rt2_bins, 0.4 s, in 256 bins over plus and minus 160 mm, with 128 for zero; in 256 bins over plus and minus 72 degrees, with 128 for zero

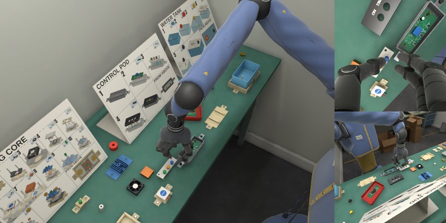R 704 68 868, 0 0 -100, -95 -31 0, 22, tips 0 -21 176, 15 26 178, -15 20 178. Camera 488 703 1888, 24 -61 -75, -93 -37 0

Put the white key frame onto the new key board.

0 137 149 123 129 127 82 215 128 125 129 128 128 130 128 130 129
